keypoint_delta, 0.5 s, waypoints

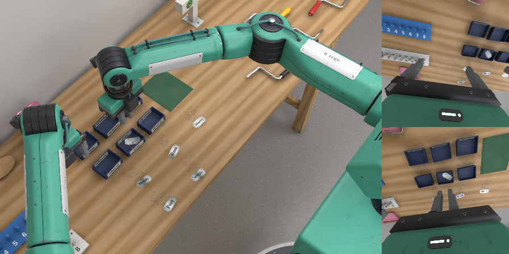R -175 1070 690, 0 100 0, 63 -1 78, 14. L -301 1040 523, 0 100 0, 63 0 78, 110. Camera 2043, 0 85 52, 100 0 0

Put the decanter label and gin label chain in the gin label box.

R500492500501500500501500500 L500500500500500500500500500
